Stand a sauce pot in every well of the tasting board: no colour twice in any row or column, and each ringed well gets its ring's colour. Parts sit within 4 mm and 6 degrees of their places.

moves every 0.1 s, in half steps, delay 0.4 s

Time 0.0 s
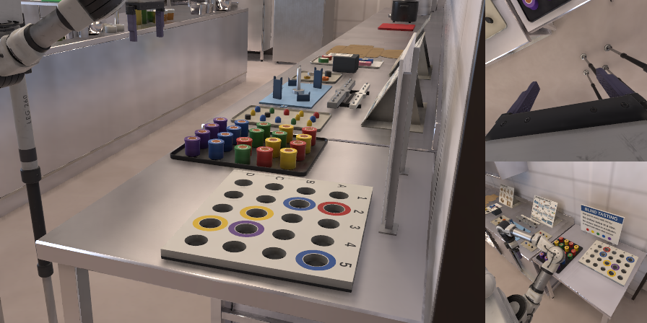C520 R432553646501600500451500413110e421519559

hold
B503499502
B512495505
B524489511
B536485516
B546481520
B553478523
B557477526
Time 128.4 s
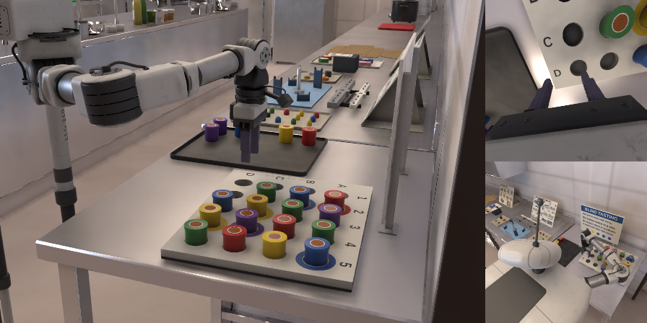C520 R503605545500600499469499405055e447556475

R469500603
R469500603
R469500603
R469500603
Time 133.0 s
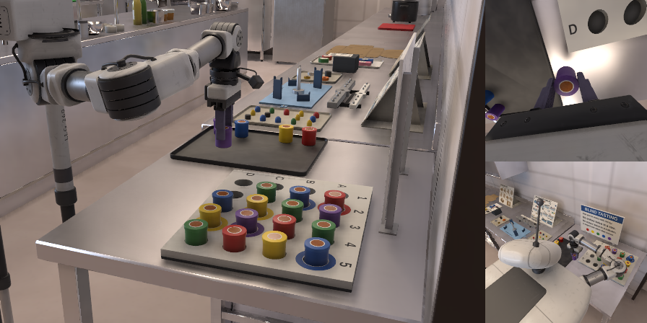C520 R491599550499600501469500405041e447555475

R516506399
R515514411
R510522439
R505528466
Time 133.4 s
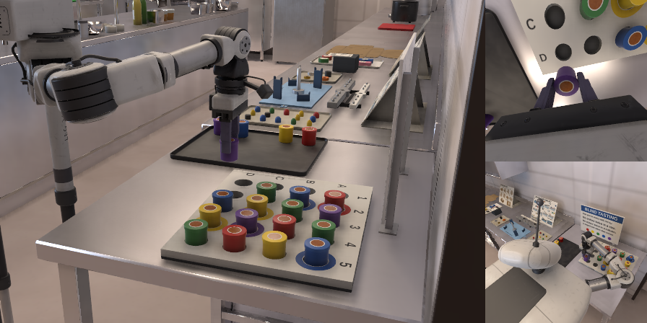C520 R494599529499600500469500405041e431553466

R501530488
R500526498
R500516500500500498500
hold
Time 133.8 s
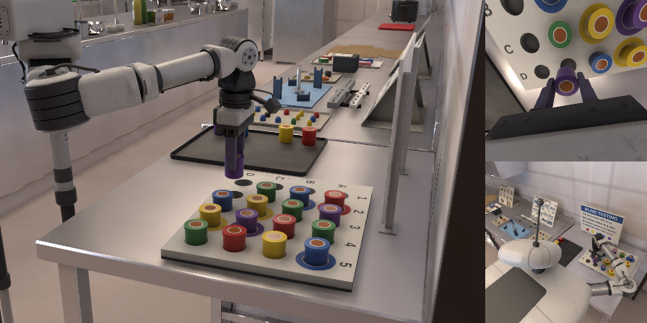C520 R497604515499600500469500405041e424557463

hold
hold
R498516502
R498532502
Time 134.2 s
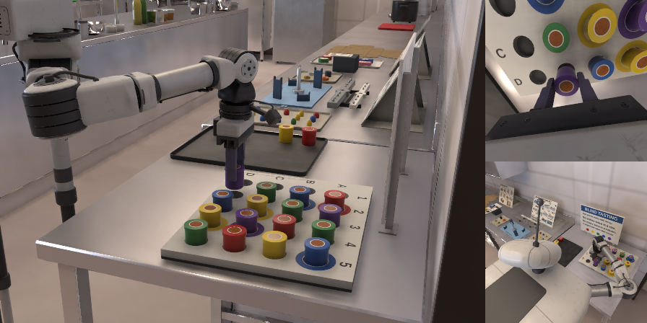C520 R497607515500600500469500405041e423559462

R498538502
R500534500500500500514
R500522500
hold
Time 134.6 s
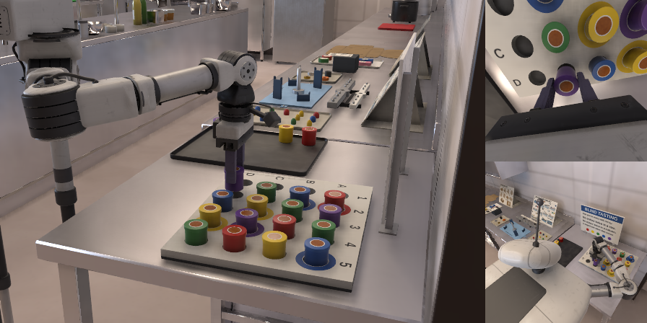C520 R496612515500600500469500405041e423560462

hold
hold
hold
hold
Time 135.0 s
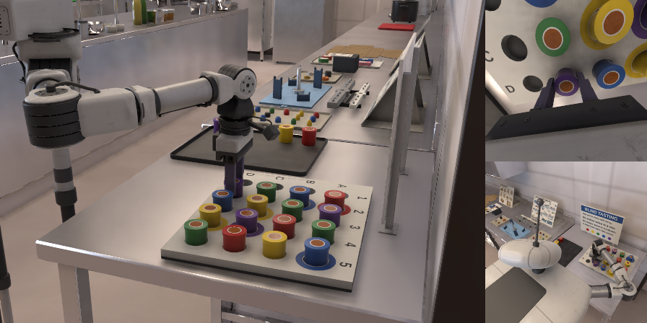C520 R496616515500600500469500405046e423563462

hold
R500476500
R503454506
R511452533
R522464561
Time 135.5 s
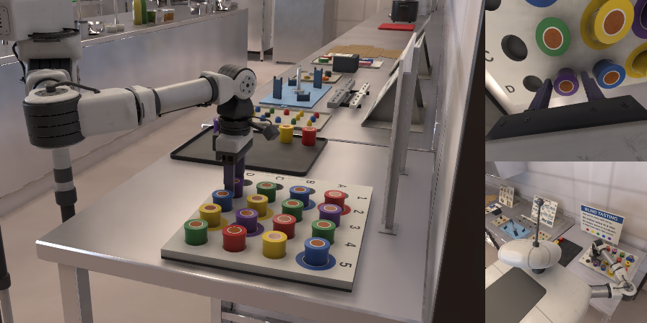C520 R496616515500600500469500405055e423563462

R530480581
R533492594
R534500598
R534500598
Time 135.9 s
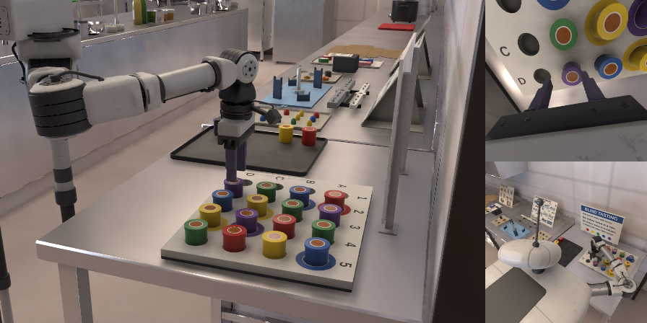C520 R499607522500600500469500405055e429557465

R534500598
R534500598500500500500
R534502598e573504568
R534500598
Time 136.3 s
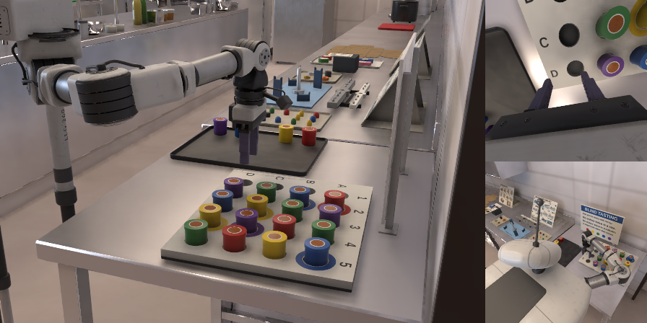C520 R507605545500600500469500405055e447555475

R534500598
R534500598
R534502598
R534502598
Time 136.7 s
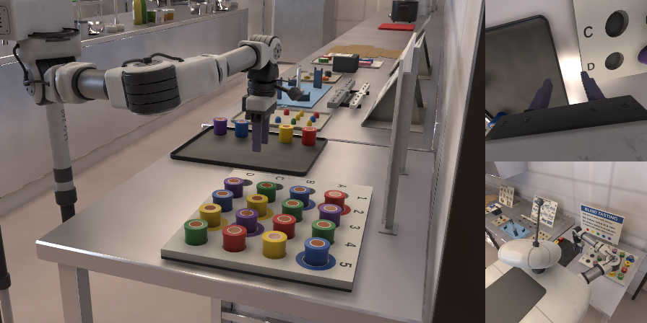C520 R515606567500600500469500405055e463555490

R534500598
R534500596
R534500596
R534500596
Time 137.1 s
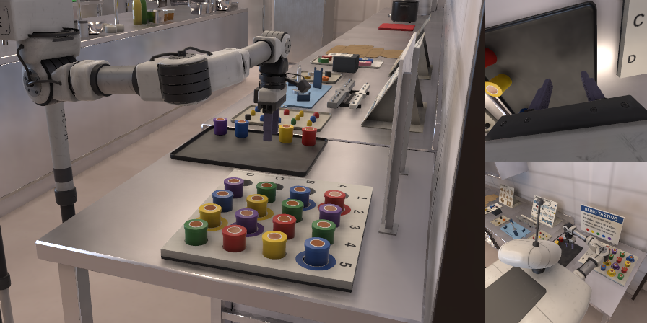C520 R521606586499600500469500405055e475554508

R531500592
R530500581
R524500563
R516502542
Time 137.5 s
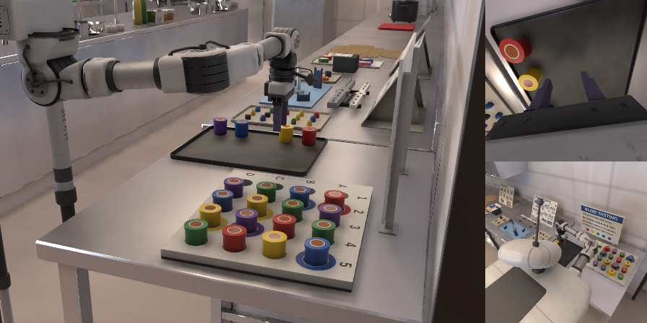C520 R529606607499600500469500405055e482554530

R510512521
R503520506
R500516500
hold
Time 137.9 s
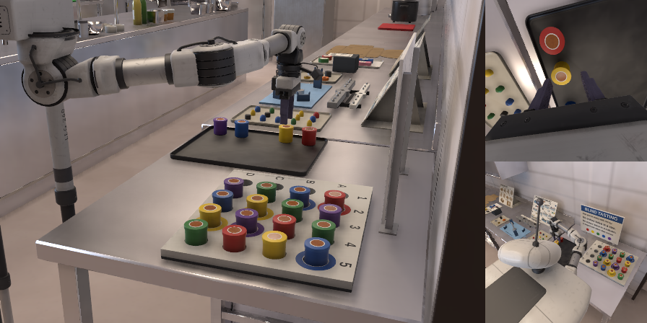C520 R534606622500600500469500405055e484554546

hold
hold
R500524498
R500546498498500500461
